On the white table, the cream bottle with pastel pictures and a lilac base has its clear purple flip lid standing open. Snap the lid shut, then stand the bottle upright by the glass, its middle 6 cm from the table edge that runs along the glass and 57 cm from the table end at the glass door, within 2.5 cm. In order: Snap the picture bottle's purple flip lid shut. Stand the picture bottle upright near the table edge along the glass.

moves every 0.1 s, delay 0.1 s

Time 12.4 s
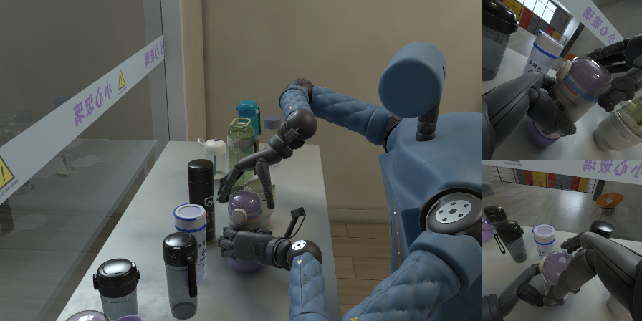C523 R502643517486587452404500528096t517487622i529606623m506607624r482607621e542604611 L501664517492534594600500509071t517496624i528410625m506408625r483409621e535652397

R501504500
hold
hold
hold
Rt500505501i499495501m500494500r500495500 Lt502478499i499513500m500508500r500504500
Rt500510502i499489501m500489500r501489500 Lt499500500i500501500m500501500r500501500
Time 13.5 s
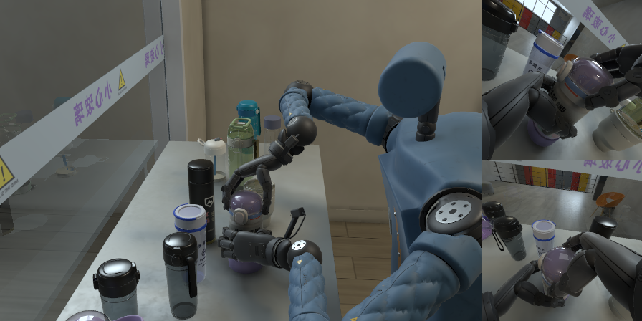C523 R502646517486587452404500528074t517500623i528591625m506591625r484587621e542606611 L501664517492534594600500509078t517500623i528407625m506405625r483407621e535652397

Rt502535497i499484500m500494499 Lt501514498i501491500m500488500r499487500
Rt503547492i498474498m500488498 Li501493500r499490500
Rt503545492m500486498 Lt500505499i501494499r499494500
Ri498472498m500484498r500499500
Rt505544491
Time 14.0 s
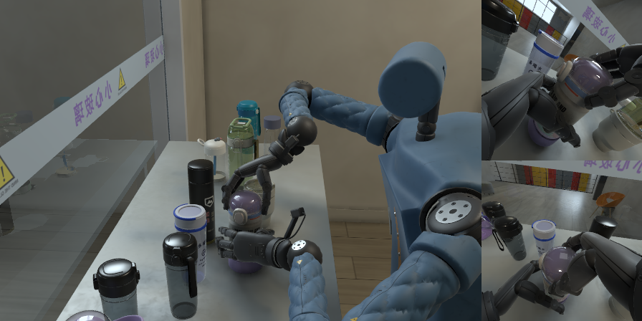C523 R502646517486587452404500528071t515505624i528592625m506593624r484587621e542606611 L501664516491534594600500509096t517514622i529396624m506393625r482393621e535652397

R500493500t506544491 L501497495
R500484500 L502494486
R501472500500501501500 L503491477
R501460500500503501500 L503490472
R501453500500504500500e503474493 L503490469
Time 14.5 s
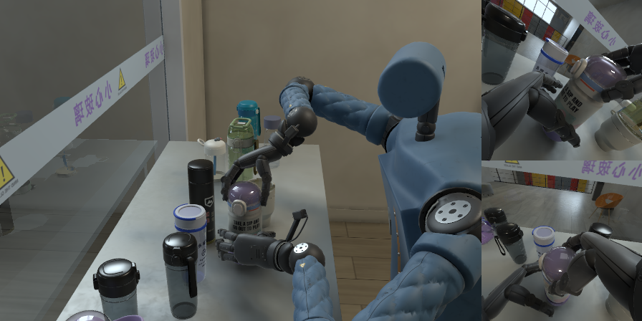C523 R501638517485587452404500529071t515505624i528592625m506593624r484586621e542603611 L502662509491534594600500509096t517513622i529394623m506393625r482393621e537649392

R500450499500504500500e504472492 L503489468e518482471
R500450499500504500500e504474492 L502489469e519480473
R500449500500504500500e504476491 L503489471e521481475
R498450501500504500500e504477490 L503491475e520485479
R494451502500504501500e504478489 L502493482e514489486
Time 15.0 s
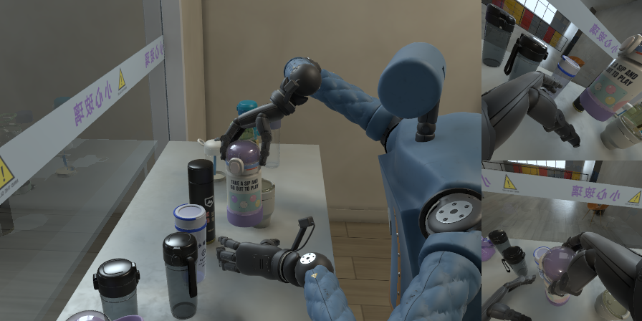C523 R501612517482587453407500537071t515505624i528592625m506593624r484586621e544588607 L503657493491534594600500509096t517513622i529394623m506393625r482393621e548640377

R485458503500504501500 L501496490
R474467505500505500500t507544491
R470479505500504500500
R474489505500503501500
R483496504500502501500 L501498500
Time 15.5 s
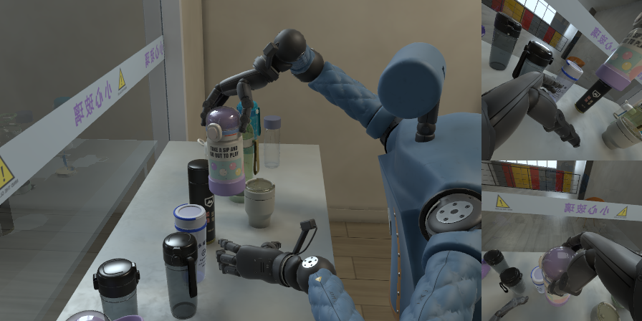C523 R489595518479587455410500543071t517505624i528592625m506592624r484586621e545580600 L503656489492534594600500509096t517513622i529394623m506393625r482393621e553637372

hold
hold
R502498500
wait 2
L501499501
R502498501
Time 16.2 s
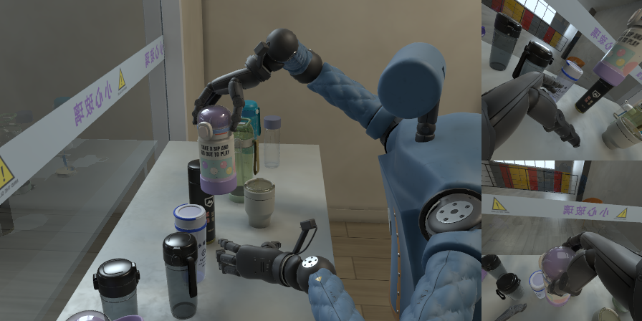C523 R485595519478587455411500545071t517505624i528592625m506592624r484586621e544581599 L503656489492534594600500509096t517513622i529394623m506393625r482393621e553637372

L501499501
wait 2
R491498503500502500500
R478498504500503500500
R465499505500504500500e491503487
R457498507500506501500e490502483
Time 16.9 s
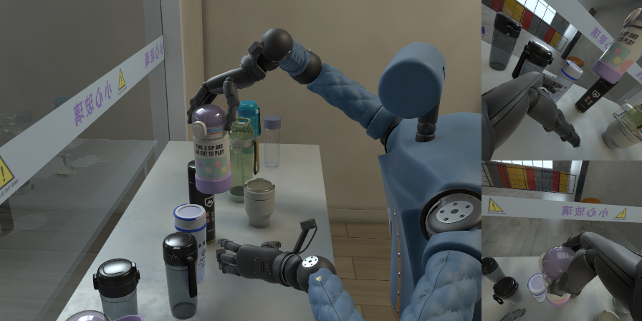C523 R481595520477587456412500547071t517505624i528592625m506592624r484586621e542581597 L503656489491534594600500509096t517513622i529394623m506393625r482393621e553637372

R452498508500507501500e488503478
R450500508500507501500e486506474
R450505508500507501500e486509473
R453512508500507501500e486510472
R458522507
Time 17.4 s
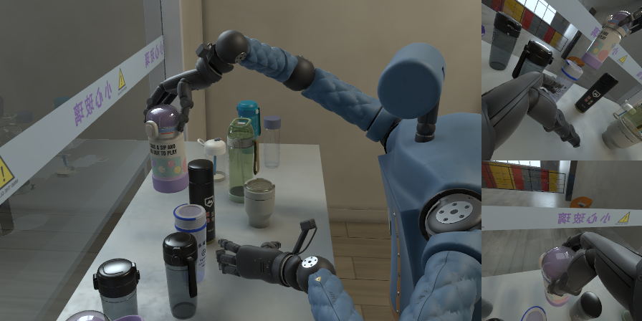C523 R454596523472587459418500557071t517505624i528592625m506592624r484586621e536583585 L503656489492534594600500509096t517513622i529394623m506393625r482393621e553637372

R462530506
R467538506
R472542505
R476544505
R477544505e491525487
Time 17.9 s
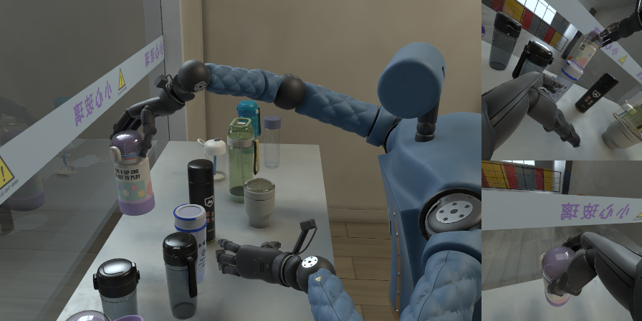C523 R434614526470587460420500560071t517505624i528592625m506592624r484586621e530594576 L503656489492534594600500509096t517513622i529394623m506393625r482393621e553637372

R478544504e493525484
R481542503e493526482
R490535502e495522489
R498527502e497516497
R502519501
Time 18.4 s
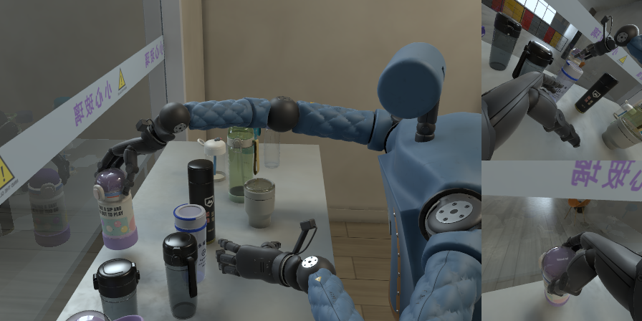C523 R422638527470587460420499560071t517505624i528592625m506592624r484586621e526607570 L503656489492534594600500509096t517513622i529394623m506393625r482393621e553637372

R503514501
R502507501
R502503501
hold
hold
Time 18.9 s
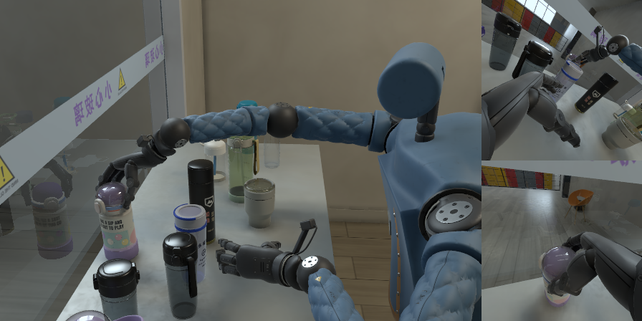C523 R422646527469587460420499560071t517505624i528592625m506592624r484586621e526610572 L503656489492534594600500509096t517513622i529394623m506393625r482393621e553637372

hold
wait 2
R503498501
hold
hold
R502498501
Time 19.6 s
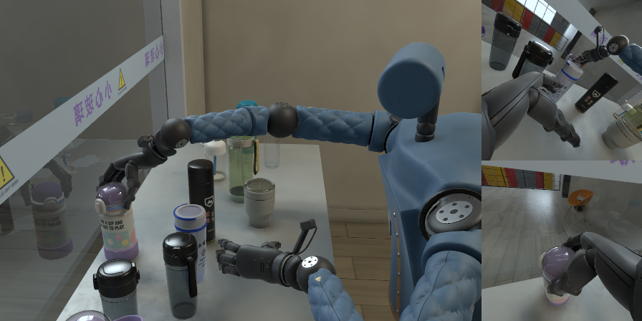C523 R422646527469587460420499560071t517505624i528592625m506593624r484586621e526610572 L503656489492534594600500509096t517513622i529394623m506393625r482393621e553637372

hold
R502499501t503534495i498478499m500488499
Rt501512500i499493501m500496500
Rt500499500i500501500m500501500r500501500
Rt500499500i500501500m500501500r500502500
Rt500499500i500502500m500502500r500503500
Rt500499500i500502500m500502500r500503500
Rt500495500i500505500m500506500r499507500
Rt500488499i501509499m500510500r499512500
Rt500488499i501509499m500510500r499511500
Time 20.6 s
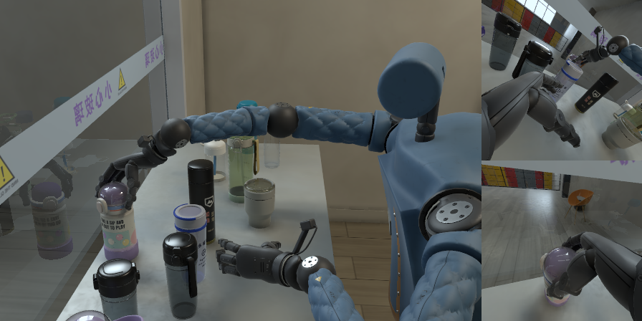C523 R422646527469587460420499560080t517500624i528597625m506597625r484590621e526610572 L503656489492534594600500509096t517513622i529394623m506393625r482393621e553637372

R502498501t500493499r499509500
Ri500501500m500501500r499505500
Ri500498501m500499500
Rt500501500
Rm500499500
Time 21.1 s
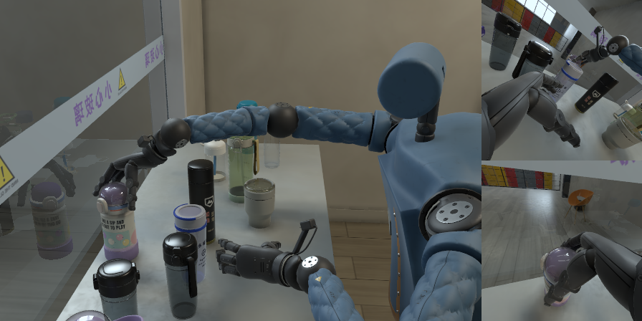C523 R422646527470587460420499560096t517489622i529605624m506605625r482604621e526610572 L503656489492534594600500509096t517513622i529394623m506393625r482393621e553637372

R502497501
R505490504
R508483508
R510477511
R511473513
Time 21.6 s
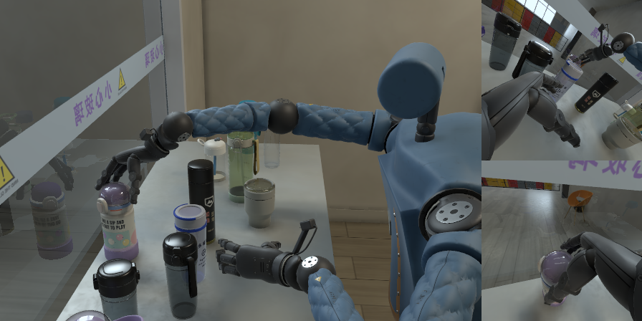C523 R424641529469587460420499560096t517490622i529604624m506605625r482604621e526609575 L503656489492534594600500509096t517513622i529394623m506393625r482393621e553637372

R513469514
R517468515e507483517
R525469514
R533472512
R538477510499500499500
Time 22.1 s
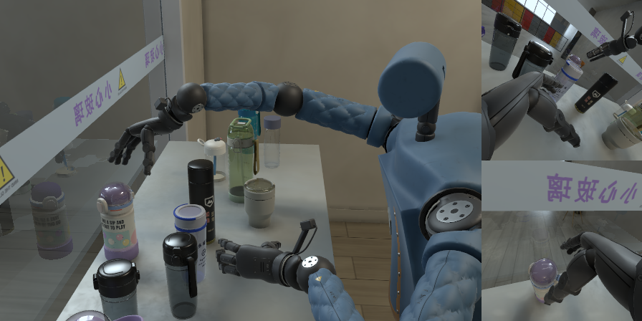C523 R433625537469586460420499560096t517490622i529604624m506605625r482604621e530600586 L503656489492534594600500509096t517513622i529394623m506393625r482393621e553637372

R540480508 L501499501
R538482507500500499500e514490523
R533485505e514490519
R523489504
R515492502
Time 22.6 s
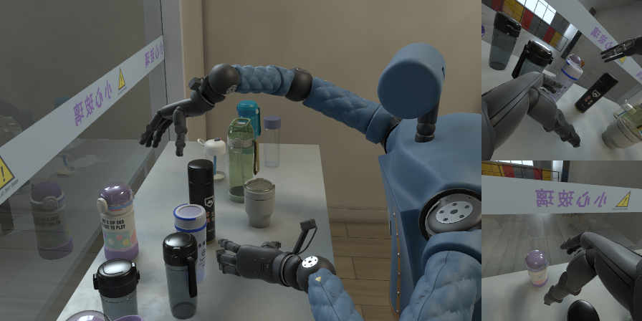C523 R452616541469586460420499560096t517490622i529604624m506605625r482604621e538594601 L503656489492534594600500509096t517513622i529394623m506393625r482393621e553637372

R508496501
hold
hold
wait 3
R500499499
hold
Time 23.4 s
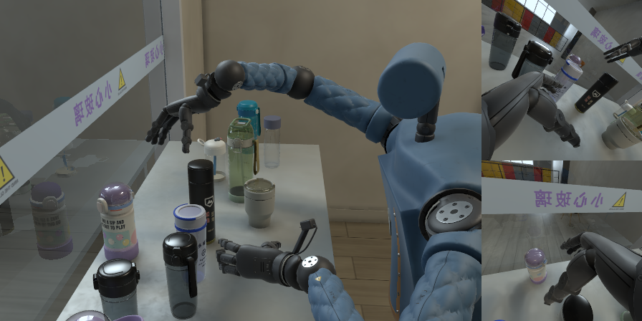C523 R454615541470587460420500560096t517490622i529604624m506605625r482604621e540593603 L503656489492534594600500509096t517513622i529394623m506393625r482393621e553637373

hold
hold
hold
hold
hold
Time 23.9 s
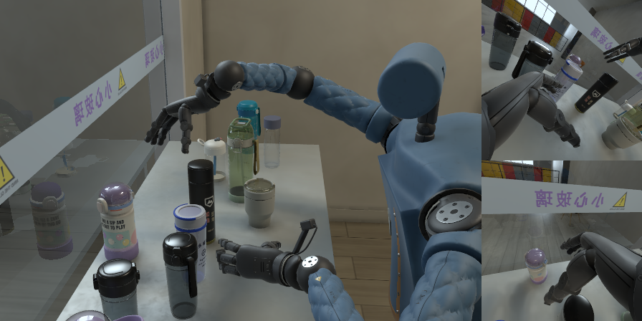C523 R454615541470587460420500560096t517490622i529604624m506605625r482604621e540593603 L503656489492534594600500509096t517513622i529394623m506393625r482393621e553637372

hold
hold
hold
hold
hold
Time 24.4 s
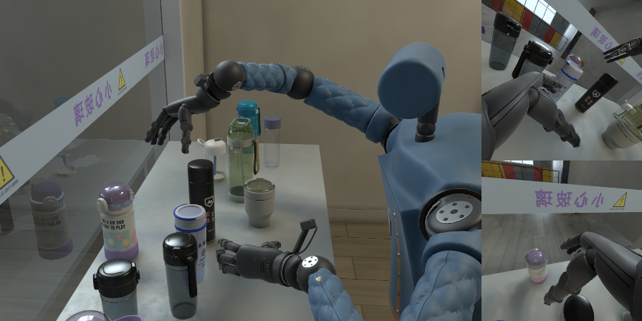C523 R454615541470587460420500560096t517490622i529604624m506605625r482604621e540593603 L503656489492534594600500509096t517513622i529394623m506393625r482393621e553637372

done
